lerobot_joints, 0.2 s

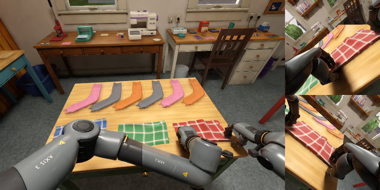R joints -42 61 14 129 42 -37 21, 419 -439 137, 14 -1 -99, 99 5 14, 25, tips 17 26 123, 25 67 125, 6 68 125, -13 40 67. L joints 69 1 -93 94 21 -93 111, 422 -226 138, 14 -1 -99, -99 5 -14, 25, tips 17 -26 123, 25 -67 124, 6 -67 124, -13 -40 66. Torso joints 589. Base. Head -5 41. Camera 134 -8 687, 75 -7 -66, -9 -100 0
{"right_j1.pos": -41.9, "right_j2.pos": 61.3, "right_j3.pos": 13.5, "right_j4.pos": 128.6, "right_j5.pos": 42.1, "right_j6.pos": -37.2, "right_j7.pos": 21.4, "right_grip.pos": 26, "right_thumb_x.pos": 16.9, "right_thumb_y.pos": 26.4, "right_thumb_z.pos": 123.4, "right_index_x.pos": 25.4, "right_index_y.pos": 67.3, "right_index_z.pos": 124.7, "right_middle_x.pos": 5.6, "right_middle_y.pos": 67.6, "right_middle_z.pos": 124.9, "right_ring_x.pos": -13.1, "right_ring_y.pos": 40.5, "right_ring_z.pos": 66.8, "left_j1.pos": 69.2, "left_j2.pos": 0.9, "left_j3.pos": -92.5, "left_j4.pos": 93.8, "left_j5.pos": 21.4, "left_j6.pos": -93.5, "left_j7.pos": 110.5, "left_grip.pos": 26, "left_thumb_x.pos": 16.9, "left_thumb_y.pos": -26.1, "left_thumb_z.pos": 123.1, "left_index_x.pos": 25.4, "left_index_y.pos": -67.3, "left_index_z.pos": 124.3, "left_middle_x.pos": 5.6, "left_middle_y.pos": -67.1, "left_middle_z.pos": 124.1, "left_ring_x.pos": -13.1, "left_ring_y.pos": -39.9, "left_ring_z.pos": 66.5, "t1.pos": 589.3, "forward.pos": 0.0, "left.pos": 0.0, "turn_left.pos": 0.0, "pan.pos": -5.1, "tilt.pos": 41.3}

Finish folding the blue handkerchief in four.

{"right_j1.pos": -43.9, "right_j2.pos": 63.3, "right_j3.pos": 15.2, "right_j4.pos": 129.9, "right_j5.pos": 44.8, "right_j6.pos": -40.2, "right_j7.pos": 21.7, "right_grip.pos": 25, "right_thumb_x.pos": 17.1, "right_thumb_y.pos": 26.1, "right_thumb_z.pos": 123.8, "right_index_x.pos": 25.5, "right_index_y.pos": 68.0, "right_index_z.pos": 125.1, "right_middle_x.pos": 5.6, "right_middle_y.pos": 67.5, "right_middle_z.pos": 124.9, "right_ring_x.pos": -13.4, "right_ring_y.pos": 39.9, "right_ring_z.pos": 66.9, "left_j1.pos": 68.3, "left_j2.pos": 0.8, "left_j3.pos": -90.8, "left_j4.pos": 95.0, "left_j5.pos": 24.4, "left_j6.pos": -94.3, "left_j7.pos": 109.3, "left_grip.pos": 26, "left_thumb_x.pos": 16.8, "left_thumb_y.pos": -26.2, "left_thumb_z.pos": 123.1, "left_index_x.pos": 25.6, "left_index_y.pos": -67.4, "left_index_z.pos": 124.3, "left_middle_x.pos": 5.6, "left_middle_y.pos": -67.0, "left_middle_z.pos": 124.2, "left_ring_x.pos": -13.3, "left_ring_y.pos": -39.9, "left_ring_z.pos": 66.0, "t1.pos": 590.1, "forward.pos": 0.0, "left.pos": 0.0, "turn_left.pos": 0.0, "pan.pos": -5.1, "tilt.pos": 41.4}
